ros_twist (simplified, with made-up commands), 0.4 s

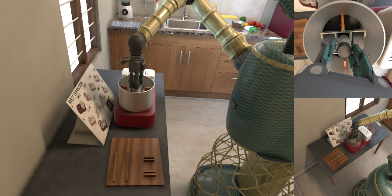R 674 -191 234, -1 -1 -100, -39 -92 1, 50. Base. Camera 651 792 803, -4 -83 -56, -100 1 5

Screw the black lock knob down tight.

twist: {linear: {x: 0.001, y: -0.002, z: 0.000}, angular: {x: 0.00, y: 0.01, z: 2.02}}
gripper: {position: 0.050}
cmd_vel: {linear: {x: 0.000, y: 0.000}, angular: {z: 0.000}}
